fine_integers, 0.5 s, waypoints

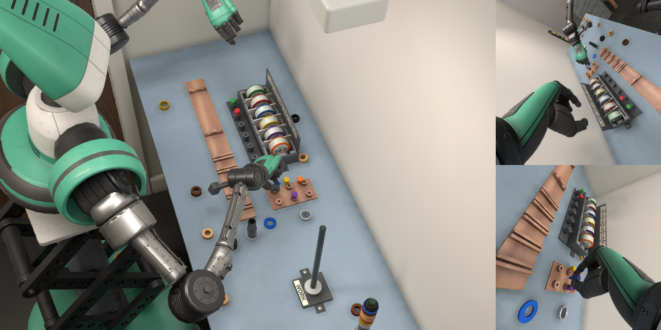R 492 -177 70, 44 -22 -87, 47 88 1, 1, tips 14 35 124, 16 57 125, 6 45 63, -10 41 57, -22 41 51. L 540 183 286, 40 -7 -91, 17 98 0, 16, tips 15 -25 124, 15 -68 126, 6 -44 74, -10 -40 66, -21 -39 60. Base. Camera -47 -1054 1540, 27 53 -80, 89 -46 0
49187,-17731,6977,6373,25591,-1549,106,1431,3487,12371,1638,5696,12460,634,4490,6314,-959,4144,5667,-2164,4123,5143,54010,18310,28559,2349,27164,-559,1564,1527,-2535,12427,1504,-6830,12565,623,-4369,7391,-979,-4022,6564,-2095,-3866,5980,0,0,0

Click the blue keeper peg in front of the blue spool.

50504,-5579,7175,4417,25926,-663,0,1903,6139,11264,2046,3329,11282,628,4445,6325,-1060,4236,5573,-2148,4174,5088,54046,18331,28528,2348,27169,-565,1562,1547,-2564,12424,1481,-6806,12562,612,-4329,7368,-986,-4020,6541,-2062,-3861,5983,0,-5,-2
